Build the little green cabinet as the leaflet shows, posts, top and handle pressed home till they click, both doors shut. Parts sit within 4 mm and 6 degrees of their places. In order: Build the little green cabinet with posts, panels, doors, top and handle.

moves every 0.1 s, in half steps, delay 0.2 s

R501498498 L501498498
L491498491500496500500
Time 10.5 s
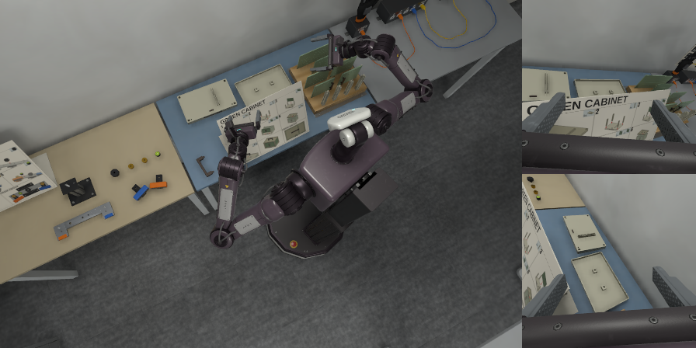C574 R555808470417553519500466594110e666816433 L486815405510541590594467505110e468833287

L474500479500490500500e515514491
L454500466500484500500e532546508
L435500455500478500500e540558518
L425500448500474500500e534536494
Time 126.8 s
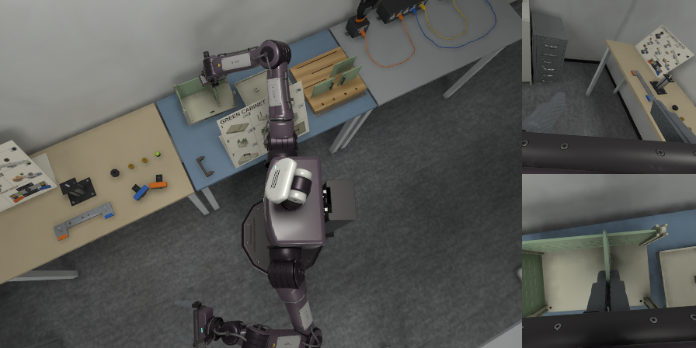C574 R445866470486593533592500539003e513755431 L432810215410542511497467594110e545833196

R503520497
R503518497
R502514499
R502508499
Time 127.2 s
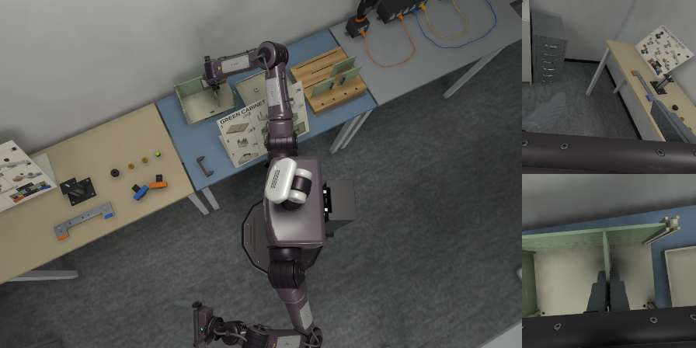C574 R445871470486593533592500540003e512759433 L432810214410542511497467594110e545833196

hold
hold
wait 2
R501506498
R502512499
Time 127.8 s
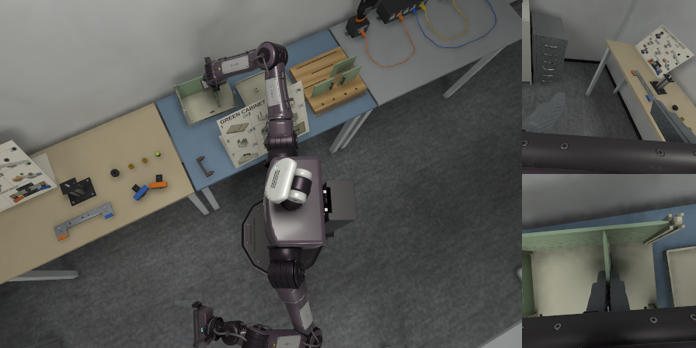C574 R445872470486593533592500540003e512760433 L432810214410542511497467594110e545833196

R502508499
hold
hold
R503502497500500500510
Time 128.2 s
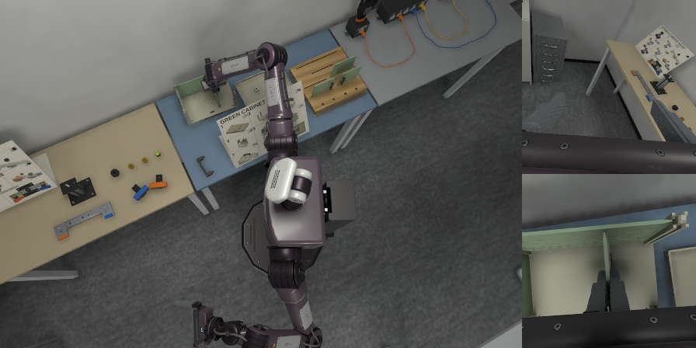C574 R445874470485593534592500540003e511761434 L432810214410542511497467594110e545833196

R503502497500500500506
hold
hold
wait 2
R502496499
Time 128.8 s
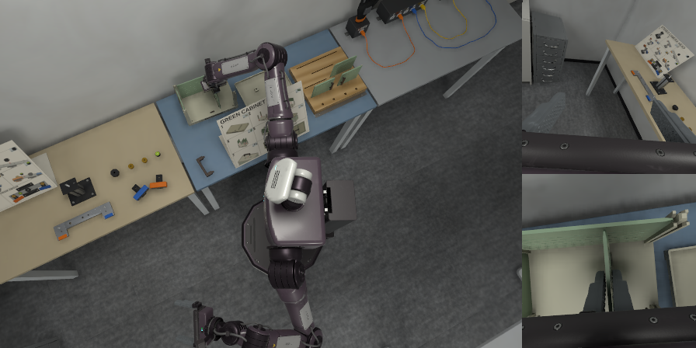C574 R445874469486593533592500540009e511761434 L432810214410542511497467594110e545833196

hold
R502496499500500500525
hold
hold
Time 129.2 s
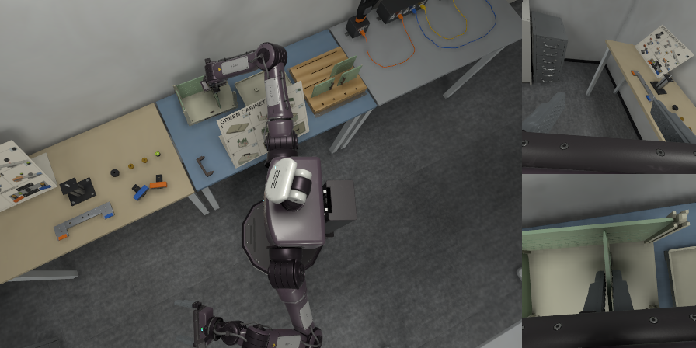C574 R445874470486593533592500540009e511761434 L432810214410542511497467594110e545833196

hold
hold
hold
hold
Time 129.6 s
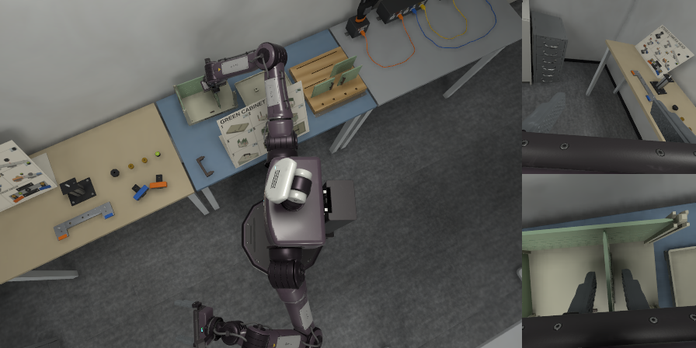C574 R445874470486593533592500540034e511761434 L432810214410542511497467594110e545833196

hold
R502476499
R504450501
R516426506500504500500
R535418513500510500500
R562434526500518500500
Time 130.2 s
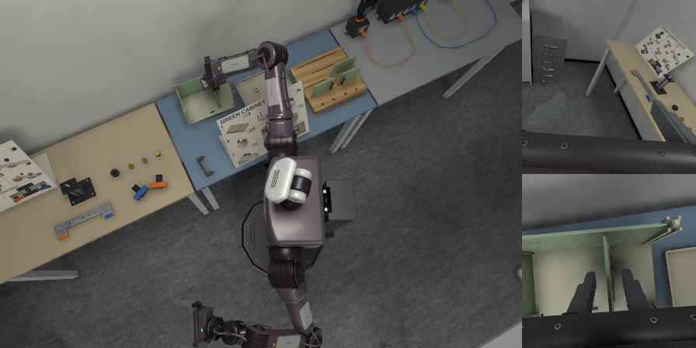C574 R446865470486593533592500539034e514755431 L432810214410542511497467594110e545833196

R582458539500524500500
R594480545500526500500
R597494549500528500500
R599498548500528500500
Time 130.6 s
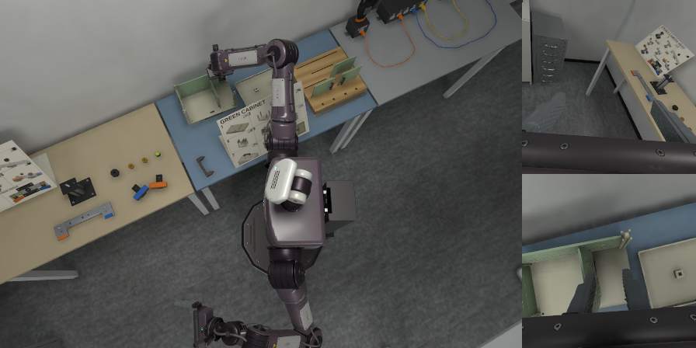C574 R462855478491593536597500523034e523746427 L432810214410542511497467594110e545833196

R599498548500528500500
R598498544500528500500
R600498544502530499500
R602498541502530499500
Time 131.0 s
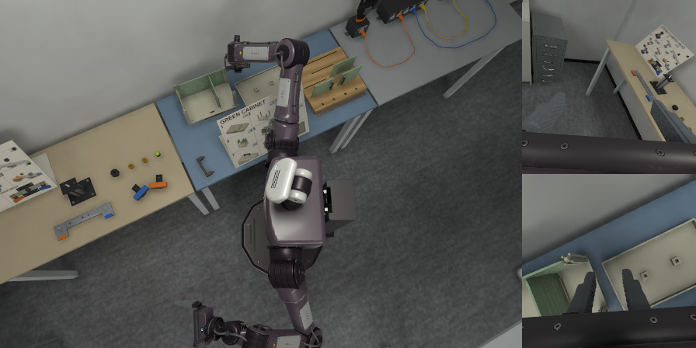C574 R481855488498593536600500504034e530744425 L432810214410542511497467594110e545833196

R603498539500528500500
R604496536500528500500
R605498532500528500500
R606498527500528500500
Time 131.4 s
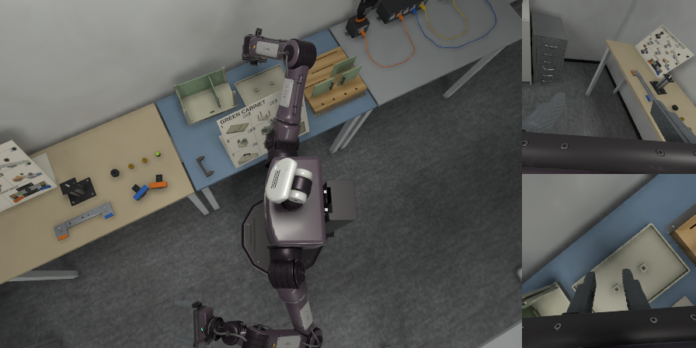C574 R503855497506593536598501482034e535744424 L432810214410542511497467594110e545833196

R607498523500528500500
R608498519499528498500
R609498516499528498500
R608498514502526499500
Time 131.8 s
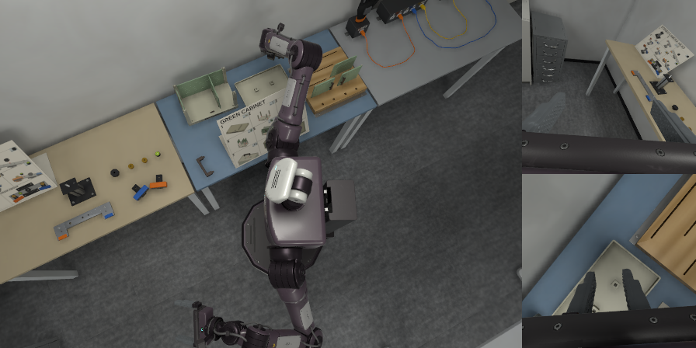C574 R526855503514593534592500462034e540744423 L432810214410542511497467594110e545833196

R609498510502526499500
R610496505500526500500
R609498502500526500500
R608498500500526500500
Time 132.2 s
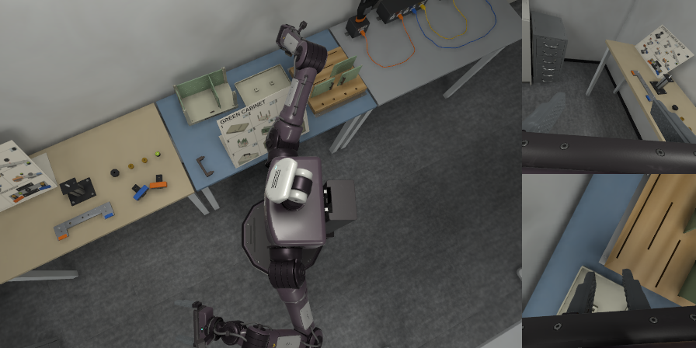C574 R550855506521593530583500444034e544746423 L432810214410542511497467594110e545833196

R607498496500526500500
R607498496500526500500
R610498497502524499500
R608498498502524499500
